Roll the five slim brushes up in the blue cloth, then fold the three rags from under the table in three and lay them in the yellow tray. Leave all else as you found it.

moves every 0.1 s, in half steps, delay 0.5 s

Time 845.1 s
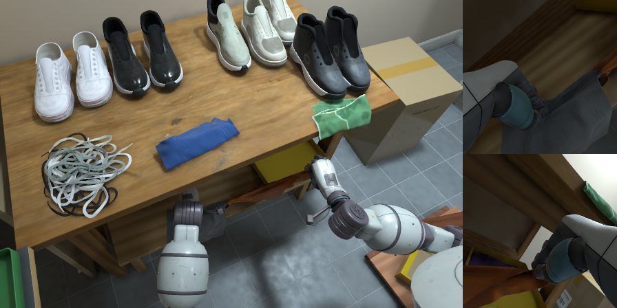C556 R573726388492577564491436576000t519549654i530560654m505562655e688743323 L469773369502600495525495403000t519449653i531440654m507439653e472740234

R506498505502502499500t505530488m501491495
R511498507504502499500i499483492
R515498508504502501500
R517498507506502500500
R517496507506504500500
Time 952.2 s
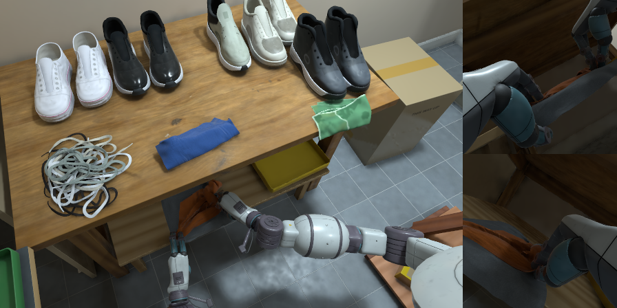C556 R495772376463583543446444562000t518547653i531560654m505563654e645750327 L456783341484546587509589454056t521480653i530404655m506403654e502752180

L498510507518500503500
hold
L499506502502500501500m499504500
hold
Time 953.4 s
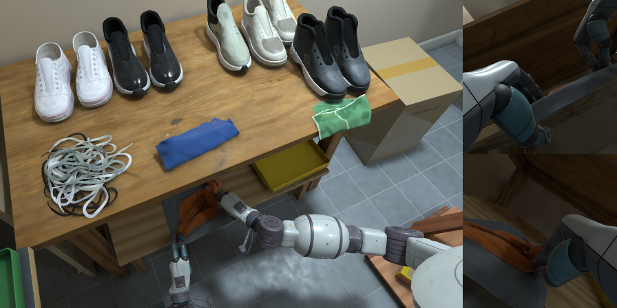C556 R495772376463583543446444562000t518547653i531560654m505563654e645750327 L456784342482528594505596472057t521480653i530403655m505402655e508758188

L500500500
L500494500
L497492505m500505499
L495494510i500499500
L493502511
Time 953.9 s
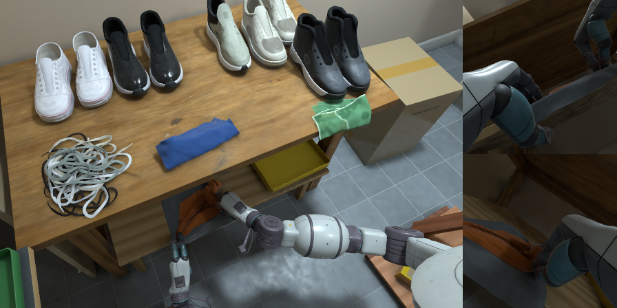C556 R495772376463583543446444562000t518547653i531560654m505563654e645750327 L456784342482528594505596472057t521480653i530404655m506403655e508758188

L496512507m501500500
L499512502m501499500
L500510500m500499500
L501508498
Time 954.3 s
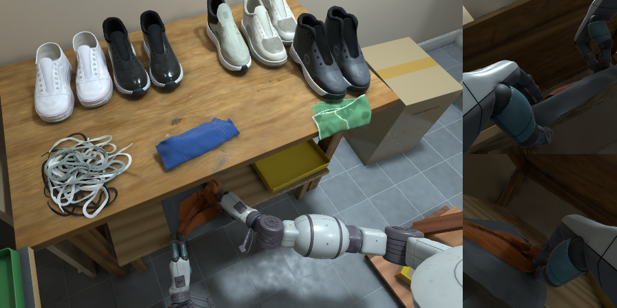C556 R495772376463583543446444562000t518547653i531560654m505563654e645750327 L456783343482529594505596471054t521480653i530405655m506407654e508758188

L504506493m500501501
L505504490
hold
hold
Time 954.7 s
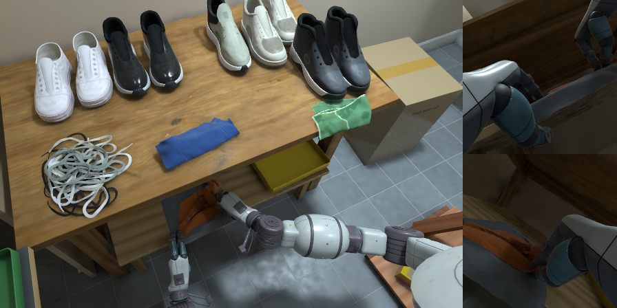C556 R495772376463583543446444562000t518547653i531560654m505563654e645750327 L455784344482529594505596472055t522480653i530404655m506405654e508758190

Li500502500m500503499
hold
Lm500504499
hold
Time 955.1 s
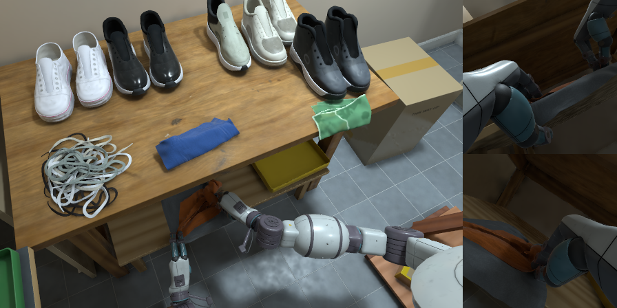C556 R495772376463583543446444562000t518547653i531560654m505563654e645750327 L456784343482529594505596472057t522480653i530403655m506402655e508758188

hold
Li500502499
Lm500504499
hold
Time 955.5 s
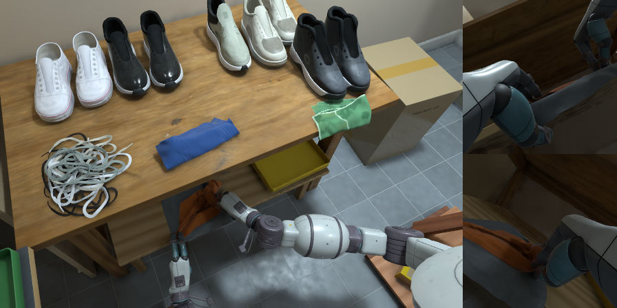C556 R495772376463583543446444562000t518547653i531560654m505563654e645750327 L456784343482529594505596472057t522480653i530403655m506403655e508758188

Li500502500
hold
Lm500504499
hold
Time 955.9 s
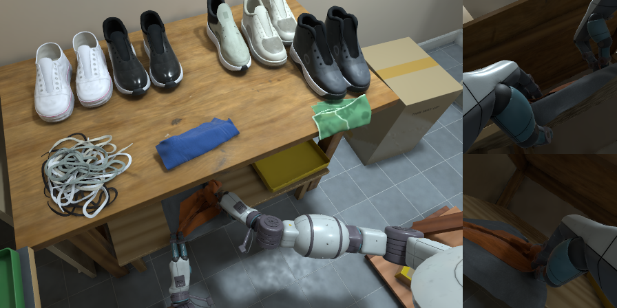C556 R495772376463583543446444562000t518547653i531560654m505563654e645750327 L456784343482529594505596472057t522480653i530403655m506403655e508758188

Lt500498500i500502500m500502499
L499502498498500499500t500495500i500505500m500501500
L499498498m500501500
L500496500495500497500t500496500m500500501
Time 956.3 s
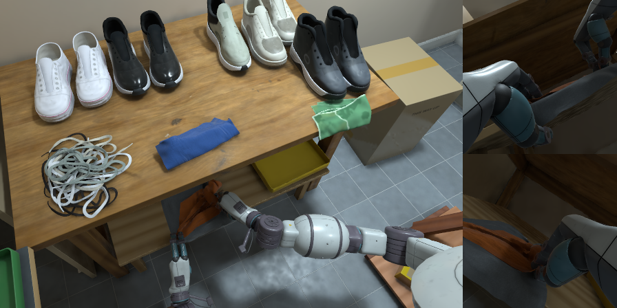C556 R495772376463583543446444562000t518547653i531560654m505563654e645750327 L456784343482529594505596472056t522480653i530404654m506403655e508758188

L500494500493500498500t500496500i500505500m500499500
L500494500491500498500i500505500m500499500
L502492499491500498500t500497500i500505500
L500492500489500499500t500497500i500505500
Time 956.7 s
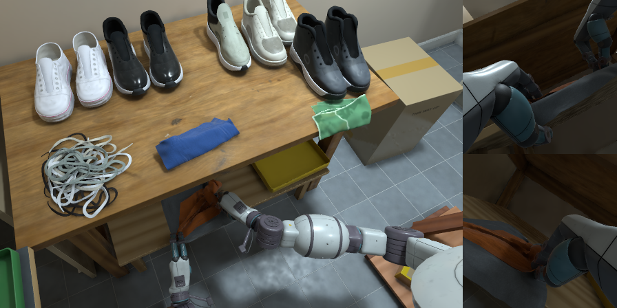C556 R495772376463583543446444562000t518547653i531560654m505563654e645750327 L456784343482529594505596471054t522478653i530404654m506403654e508758188

L500492500489500497500t500497500i500505500
L500492500487500498500t499497500i500506500
L500490500487500498500t499497500i500506500
L498490501487500498500t500497500i500507500
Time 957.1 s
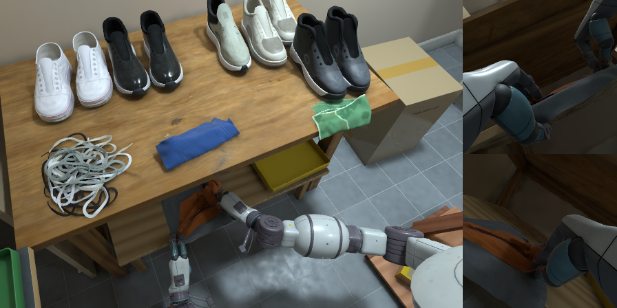C556 R495772376463583543446444562000t518547653i531560654m505563654e645750327 L456783343483534593506594467048t522474653i530408655m506403655e507756186

L500492500489500497500t500497500i500507500
L501492502487500498500t500497500i500507499
L501494502487500498500t500497500i500508499
L501492502484500496500t500497500i500508499
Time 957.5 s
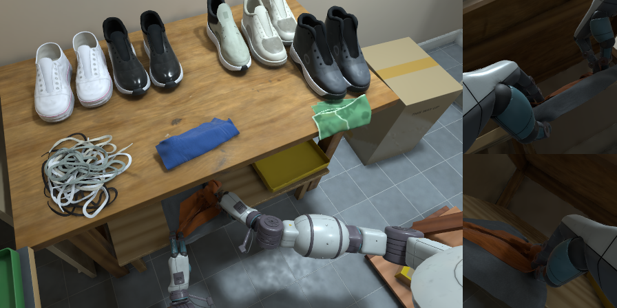C556 R495772376463583543446444562000t518547653i531560654m505563654e645750327 L456781343483542589508591459042t522470653i530413655m506403655e504754182

L500492500484500496500t500497500i500504500
L498490501484500496500t500497500i500501499
L501488502484500496500t500497500
L501486502489500499500t500497500
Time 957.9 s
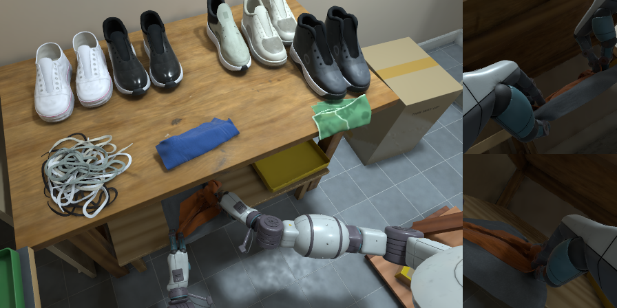C556 R495772376463583543446444562000t518547653i531560654m505563654e645750327 L456779343484551584509586450034t521466653i530420655m506403655e499751179

L501490502494500500500t500496500
L500494500i500499500
L500494500t500497500
L500498500t500497500
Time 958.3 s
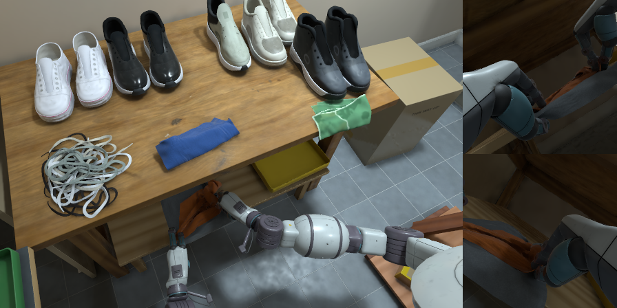C556 R495772376463583543446444562000t518547653i531560654m505563654e645750327 L456778343485559579511580442030t522463653i530423655m506403655e494747177

Lt499497500i500499500
Lt499497500
Lt500497500
Lt500496500i500499500
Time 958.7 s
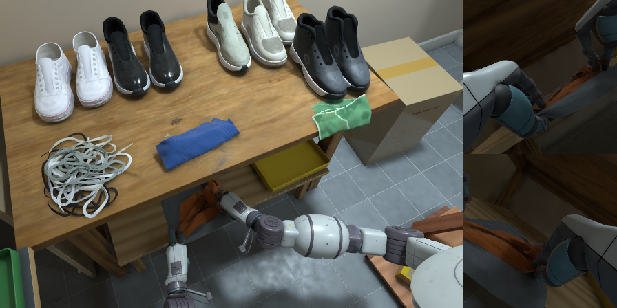C556 R495772376463583543446444562000t518547653i531560654m505563654e645750327 L456776343485564575512577437026t522459653i530422654m506403655e491745176

hold
Lt500497500
Lt500497500i500499500
Lt500496500
Lt500499499i500501500m500501500
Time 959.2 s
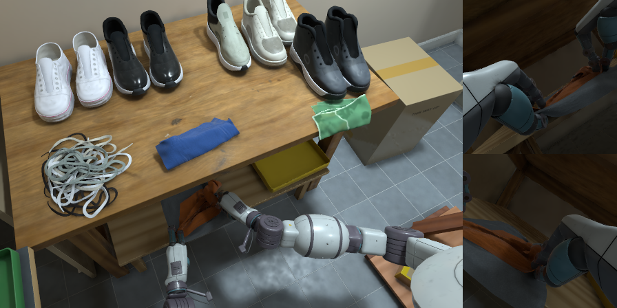C556 R495772376463583543446444562000t518547653i531560654m505563654e645750327 L456775343485564575512577437022t521455653i530421654m506403655e491745176

Lt500495498i500504500m500503500
Lt500495498i499505499m500504499
hold
hold
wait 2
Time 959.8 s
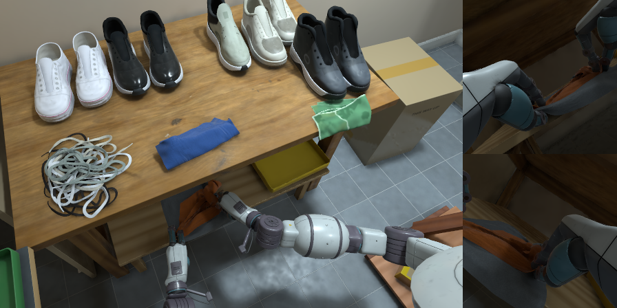C556 R495772376463583543446444562000t518547653i531560654m505563654e645750327 L456775343485564575512577437019t522451654i530420654m506403655e491745176

hold
hold
Lt500497499
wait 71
L500500500
L501498498
L501498498
Lt500498499
Lt500497499i500501500m500501500
Lt500503502i501499501m500502501
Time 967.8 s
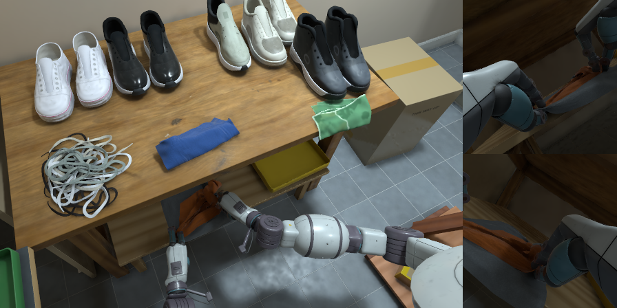C556 R495772376463583543446444562000t518547653i531560654m505563654e645750327 L456775342485564575512577437012t522448652i529425653m506407654e491745176

Lt500502502i501502501m500504501
Lt500501502m500504501
Lt500496500i500504500m500505500
Li500505500m500505500
Li500505500m500506500
Li500506500m500505500
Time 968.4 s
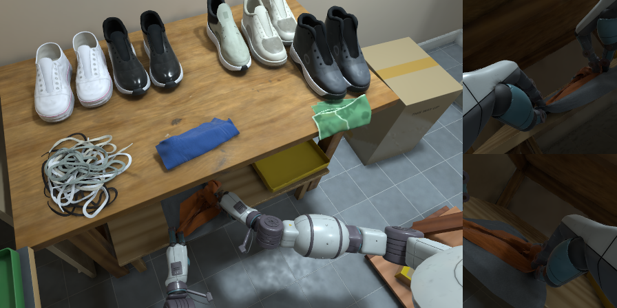C556 R495772376463583543446444562000t518547653i531560654m505563654e645750327 L456775342485564575512577437011t522448653i530424654m506408654e491745175

Li499508499m500506500
Lt500499499i499503499m500506500
Lm500505500
Lm500506500
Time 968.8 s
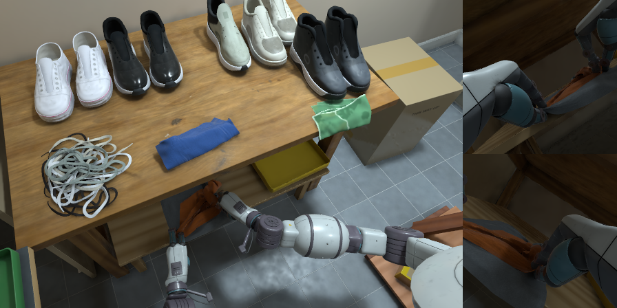C556 R495772376463583543446444562000t518547653i531560654m505563654e645750327 L456775342485564575512577437006t521447654i530427655m506413655e491745175

Lt501499499m500506499
Lm500506499
Lm500506500
Lt501499500m500505500
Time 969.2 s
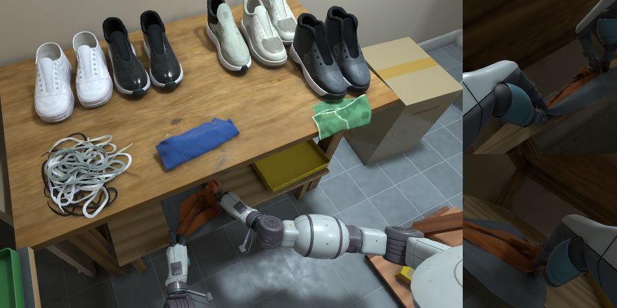C556 R495772376463583543446444562000t518547653i531560654m505563654e645750327 L456775342485564575512577437003t521449654i530429656m506421655e491745175

Lm500505500
Lm500506499
Lm500506499
Lm500507499
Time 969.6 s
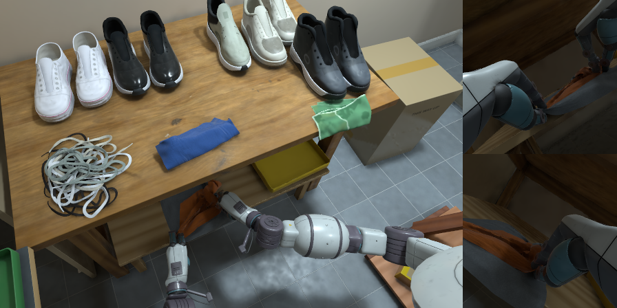C556 R495772376463583543446444562000t518547653i531560654m505563654e645750327 L456775342485564575512577437001t521450653i530429655m506428654e491745175

Lm500507499
R500500500501500502500 Lt501492497i500505498m501503498
R503490497504500505500 Lt501484495i500510497m501505497
R513488480511500509500 Lt502479493i500513496m501506496
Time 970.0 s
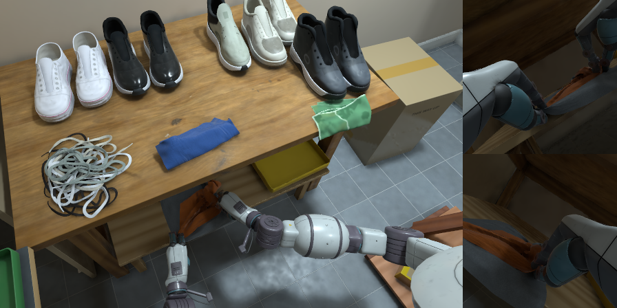C556 R495772376463583543446444562000t518547653i531560654m505563654e645750327 L456775342485564575512577437000t521451654i530429655m506432655e491745175

R527496457519500515500e538526453
R533510444520502517500e545532441
R530518445517500516500 Li499512495
R518522461511500509500
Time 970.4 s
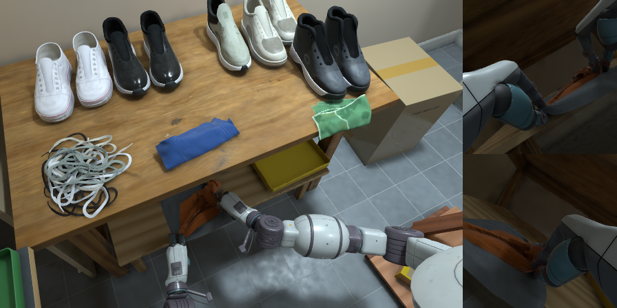C556 R495771376462582543446443562000t518547653i531560654m505563654e645751326 L456775342485564575512577437000t522451654i530430655m506434656e491745175

R507522483
R501518498
R500514500
R501510502
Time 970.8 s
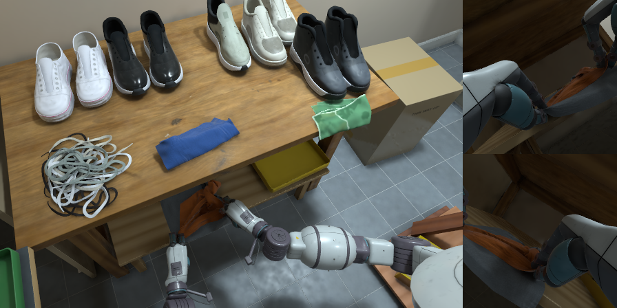C556 R500771368455573552453431555000t518547653i531560654m505563654e653757316 L456775342485564576512577437000t522450654i530431655m506434655e491745175

hold
hold
R499510502500502500500t505517494i498491496m501496497
R499514502t504505498i499504501m500506500
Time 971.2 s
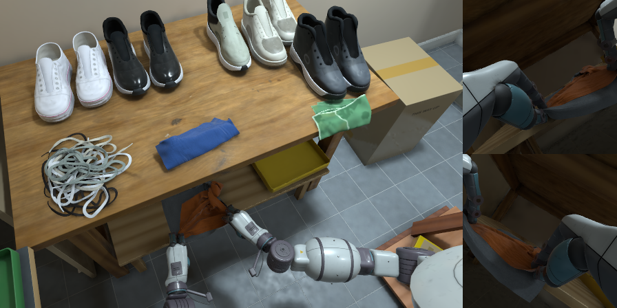C556 R501775364453569555455428553000t518547653i531560654m505563654e654758312 L456775342485564575512577437000t522450654i530430655m506434655e491745175

R501516504498504501500t504486500i500522502m500519501
R501516504498504501500t504476500i500533501m500524501
R499516504499504498500t504474500i500533499m501518500
R499508502500504500500t501485500i500520498m500515500
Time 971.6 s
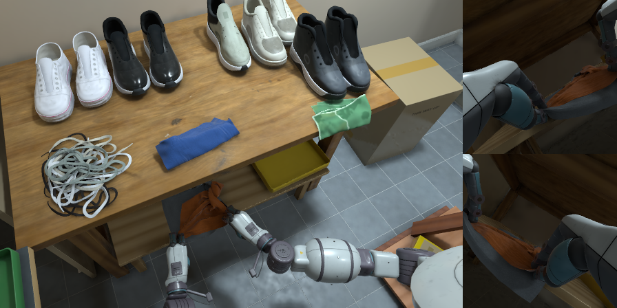C556 R501775364453569555455428552000t518547653i530560654m505563654e654758311 L456775342485564576512577437000t522450654i530430655m506434655e491745175

R500504500500504500500i500507500
R502504499500504500500i500500501m500505500
R500504500502504499500i500498500
R500506500502504501500
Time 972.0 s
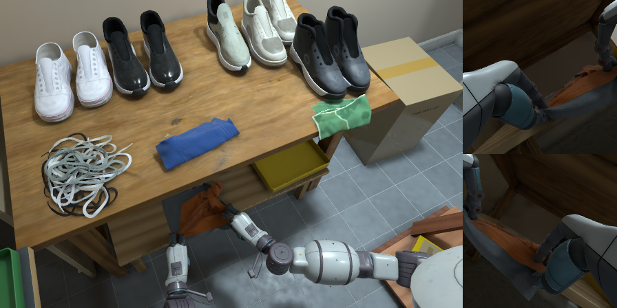C556 R501777364454569556456428554032t521531653i530583656m506584655e654759310 L456775342485564575512577437000t522450654i530430655m506434655e491745175

R498506501505504503500t500501500
R498506501506504505500
R498508501506504507500
R499508502506504507500
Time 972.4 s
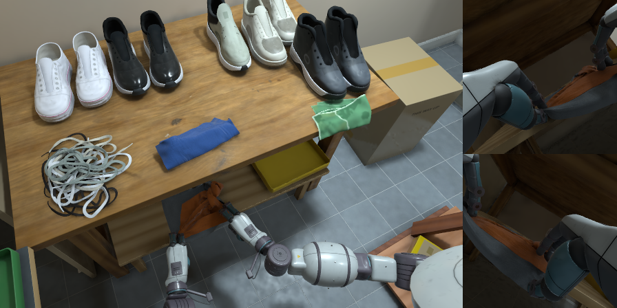C556 R501778365456569557458428555053t522521653i530595655m506594655e652760308 L456775342485564575512577437000t522450654i530430655m506434655e491745175

R499508502507504504500
R499508502507504504500
R498510501507504504500
R499508502507504504500
